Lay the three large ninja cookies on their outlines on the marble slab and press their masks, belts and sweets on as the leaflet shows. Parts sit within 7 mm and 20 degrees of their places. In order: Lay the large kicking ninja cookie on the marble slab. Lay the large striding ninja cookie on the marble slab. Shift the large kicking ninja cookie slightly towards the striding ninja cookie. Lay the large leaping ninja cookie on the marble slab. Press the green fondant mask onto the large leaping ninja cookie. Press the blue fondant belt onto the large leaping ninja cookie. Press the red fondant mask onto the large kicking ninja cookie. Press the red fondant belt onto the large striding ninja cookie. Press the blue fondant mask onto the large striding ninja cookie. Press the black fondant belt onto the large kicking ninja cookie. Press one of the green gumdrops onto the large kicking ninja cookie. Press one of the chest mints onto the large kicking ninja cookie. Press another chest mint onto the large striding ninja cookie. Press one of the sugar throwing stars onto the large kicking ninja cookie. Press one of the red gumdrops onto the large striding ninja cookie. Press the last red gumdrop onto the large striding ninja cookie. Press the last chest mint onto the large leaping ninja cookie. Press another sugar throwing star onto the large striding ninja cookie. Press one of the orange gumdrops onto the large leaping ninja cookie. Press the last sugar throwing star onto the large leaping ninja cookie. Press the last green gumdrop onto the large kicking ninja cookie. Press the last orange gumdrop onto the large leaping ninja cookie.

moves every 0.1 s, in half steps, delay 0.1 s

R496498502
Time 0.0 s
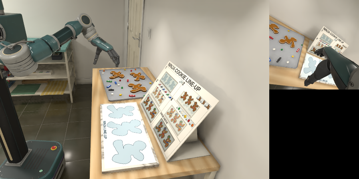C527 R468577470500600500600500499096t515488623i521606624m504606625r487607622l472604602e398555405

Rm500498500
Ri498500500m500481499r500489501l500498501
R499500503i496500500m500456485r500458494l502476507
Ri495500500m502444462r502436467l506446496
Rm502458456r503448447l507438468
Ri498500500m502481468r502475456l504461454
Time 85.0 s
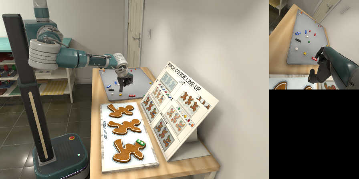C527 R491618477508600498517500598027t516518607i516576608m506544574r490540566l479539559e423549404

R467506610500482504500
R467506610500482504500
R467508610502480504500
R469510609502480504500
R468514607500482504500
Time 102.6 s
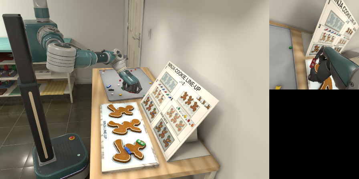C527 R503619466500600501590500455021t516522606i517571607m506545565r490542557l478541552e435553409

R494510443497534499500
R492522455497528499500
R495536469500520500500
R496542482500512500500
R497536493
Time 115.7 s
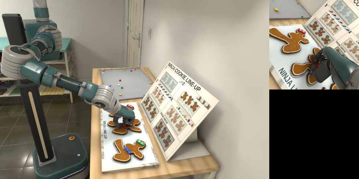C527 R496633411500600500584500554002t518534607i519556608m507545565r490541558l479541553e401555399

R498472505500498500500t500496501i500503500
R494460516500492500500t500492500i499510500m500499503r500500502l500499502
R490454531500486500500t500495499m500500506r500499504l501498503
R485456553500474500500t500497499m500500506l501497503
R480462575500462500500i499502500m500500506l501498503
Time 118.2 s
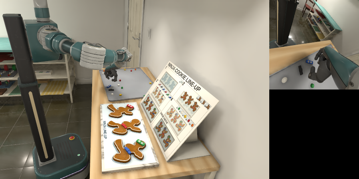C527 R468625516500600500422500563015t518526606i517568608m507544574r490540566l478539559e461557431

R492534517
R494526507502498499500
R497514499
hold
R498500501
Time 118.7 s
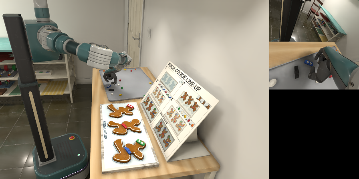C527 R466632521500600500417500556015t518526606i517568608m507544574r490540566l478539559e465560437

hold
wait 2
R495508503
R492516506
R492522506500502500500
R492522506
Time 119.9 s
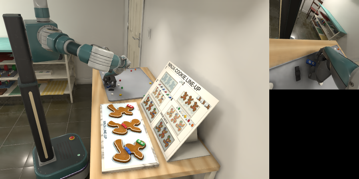C527 R465638522500600500418500557015t518526606i517568608m507544574r490540566l478539559e466562439

Rt500505500i501495500
hold
Ri501495500
Ri500495500
Rt500501500i500495500
Rt500502500i500495500
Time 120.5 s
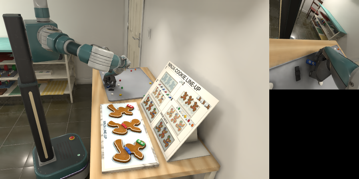C527 R465638522500600500418500557007t518531606i518562608m507544574r490540566l478539559e466562438

Rt500503500i501495500
Rt500501500i500499500
Rt500502499i500498498m500500499r500500499
Rt500503498i500496497m500500497r500500497l501501498
Rl501501497
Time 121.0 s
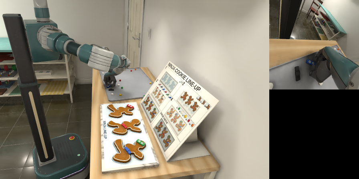C527 R465638522500600500418500557004t518532606i518559608m507544574r490540566l478539559e466562438

Rt500503499i501495498m500500497r500500497
Rm500500497r500500497l501500498
Rm500500497l500500498
Rm500500497r500500497l500500498
R497494499
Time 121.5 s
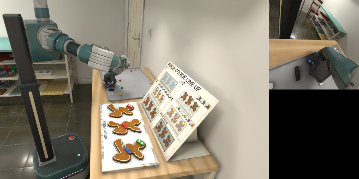C527 R465638522500600500418500557003t518533606i518559608m507544569r490540561l479539555e466562438

R497482499i501494497m500500497r500501498l500501498
R502466490500506500500
R509456476500514500500
R520456453500524500500i501496498m500501499r500501499l500501499
R531462433500534500500
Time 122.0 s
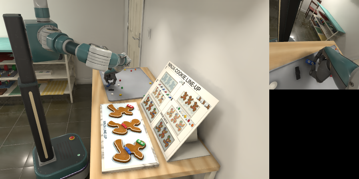C527 R466632520500600500421500561003t518533607i518558608m507544565r490541559l478540553e464560434

R537470414498542501500
R542476406498548501500
R544480400500552500500
R548484399499554498500
R548486399499554498500
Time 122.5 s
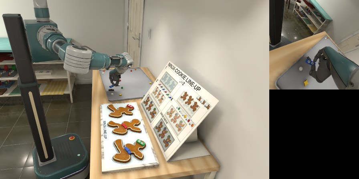C527 R476625498500600501449499586003t518533607i519558608m507545565r490542558l478541552e445556416

R548490399498552501500
R547492397498552501500
R547492397499552498500
R547494397499554498500
R547496397500554500500e453514480
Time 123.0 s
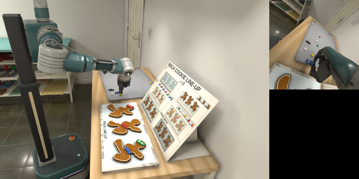C527 R489622470500600500495500600003t518533607i519558608m507545565r490542558l478541552e427553405

R548498399498554501500e462520485
R548500399497552499500
R546504399497552499500
R545506402499552498500
R544508409499548498500
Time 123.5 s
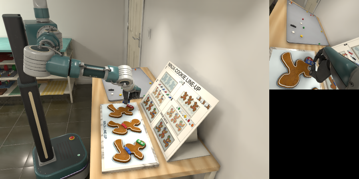C527 R502622443500600500541500591003t518533607i519558608m507545565r490542558l478541552e417554402

R539512418499542498500
R533518429498536501500
R526524442498530501500
R519530460499524498500
R511532475499514498500
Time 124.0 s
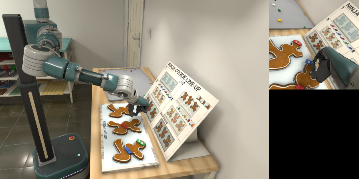C527 R511626422499600501571500570003t518533607i519558608m507545565r490542558l478541552e418554402

R506530489499506498500
R501522497
R499514503
hold
R496504502498500501500
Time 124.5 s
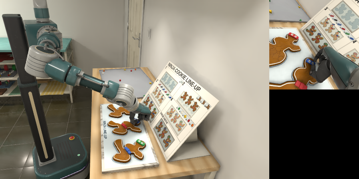C527 R513633418500600501576499565003t518533606i519558608m507545565r490542558l478541552e420555403

hold
hold
Rt500501499i500498499
R497500503t500500501i500499500
Rt500499500i500501500
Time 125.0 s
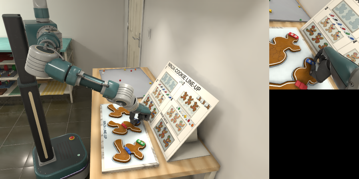C527 R513633418500600500576500565003t518533606i519558608m507545565r490542558l478541552e420555403

R499496503t500498500i500502500
R497484503t500497501i500503500
R496470506t500496500i500504500
R490456516500496500500t499495500i499507500m500499505r500499504l500500502
R483450530500490500500m500499507l501498505
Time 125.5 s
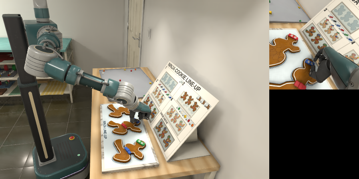C527 R513630419500600500576500565008t518530607i519561608m507545565r490542558l478541552e419554403

R472452553500484500500m500499507
R462460575500478500500m500500505r500500502l500500503
R453470593500472500500r500500502l500500502e482500495
R450478601501468502500r500500502l500500502
R447486604501468502500r500500502
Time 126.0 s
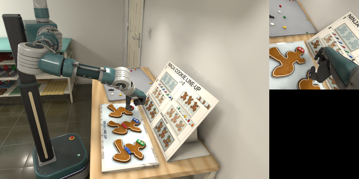C527 R506620433500600500565500576014t517527606i518567608m507544573r490541563l478540557e413552401

R447492604501468502500r500500502
R448494606502466499500r500500502l500500501
R448498606502466499500
R447500604500468500500m500500501
R447502604501468502500
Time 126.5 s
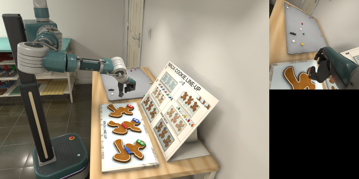C527 R493618460501600500539500592014t517527606i518567608m507544574r490540566l478539559e415551401

R445506605501468502500e541510512
R447510604501468502500e546510514
R448514601500468500500e555512519
R449518599502468499500
R453524590502472499500
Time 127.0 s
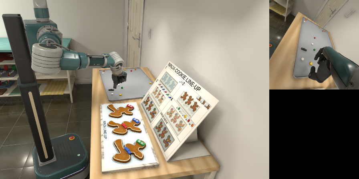C527 R479620487500600499511501599014t517527606i518567608m507544574r490541566l478539560e426553405

R460530576500476500500
R471538555500484500500
R481542535500490500500
R488538517
R494528505502498499500
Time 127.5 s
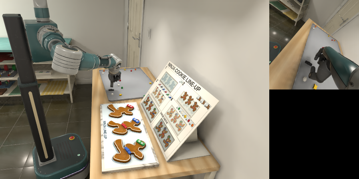C527 R471628505500600499493501600014t517527606i518567608m507544574r490541566l478539560e440555412

R496514500
hold
hold
R498508505
R497518508
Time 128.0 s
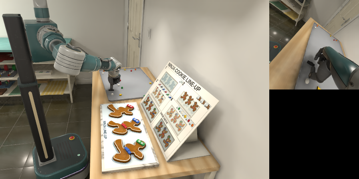C527 R471632505500600500492500600014t517527606i518567608m507544574r490541566l478539560e441556413

R497522508
R498520505
R497516503
R496512502
R496508500
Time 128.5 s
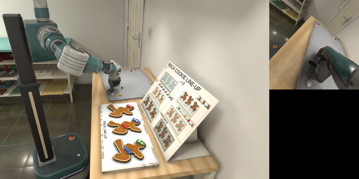C527 R471638506500600500492500600014t517527606i518567608m507544574r490541566l478539560e444557415

hold
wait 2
Rt500505500i500495500
hold
Ri500495500
Ri501495500
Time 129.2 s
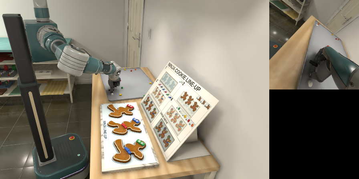C527 R471638506500600500492500600009t517530606i518564608m507544574r490541566l478539560e444557415

Ri501495500
Rt501502500i501494500
Rt500503500i500494500
Rt500501500i500499499
Rt500502499i500498498m500500499r500500499l501500499
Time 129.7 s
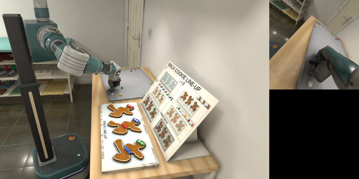C527 R471638506500600500492500600003t517532607i518557609m507544574r490541566l478539560e444557415

Rt501503498i501497497m500500497r500500497l501500497
hold
Rt500503499i501495498m500500497r500500497
Rm500500497r500500497l500500498
Rm500500497l500500498
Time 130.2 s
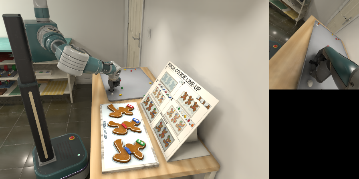C527 R471638506500600500492500600002t518534606i519557608m507544571r490540563l479540557e444557415

Rm500500497r500500497l500500498
R498492501t500503498m500500497r500500497l500501498
R498480501
R499466494500502500500m500500497r500501498l500501498
R503454483500508500500
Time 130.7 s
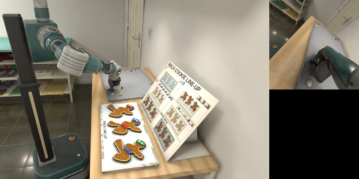C527 R471637506500600500492500600002t518534606i519557608m507544567r490540559l479540554e444557414

R508452465500516500500
R512458446500524500500r499501499
R518466430498532501500
R523474421498536501500e423488463
R524480418500538500500
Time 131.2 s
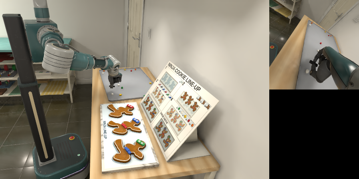C527 R474626495500600500509500600002t518534606i519557608m507544565r490542557l478541552e431553407

R525484416500538500500
R525488416500538500500
R525492416499538498500
R523496417497538499500
R523498417498538501500e449496490
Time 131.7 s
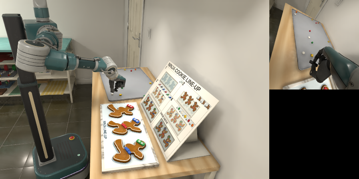C527 R480622473500600501542499591002t518534606i519557608m507544565r490542557l478541552e412549401

R525500420500536500500
R525504420500536500500
R523510426498534501500
R520514433497530499500
R517520446499526498500
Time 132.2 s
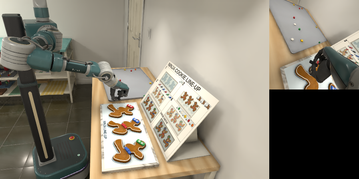C527 R487623452500600501569500573002t518534606i519557608m507544565r490542557l478541552e402547400

R514528454499522498500
R509534467500516500500
R505536482498508501500
R502530495
R500522500
